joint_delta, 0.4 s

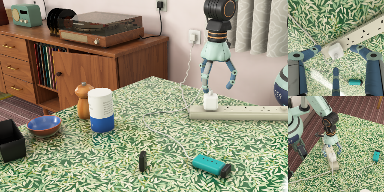R joints -20 15 111 -8 42 -77, 409 149 114, 3 -1 -100, -21 98 -2, 85, tips 0 -51 147, 44 25 146, -44 25 146. Torso joints 147. Camera 844 1120 511, -18 -91 -38, -98 21 -3

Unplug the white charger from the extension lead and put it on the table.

R503536506495458505501t500499500i501500500m499500500
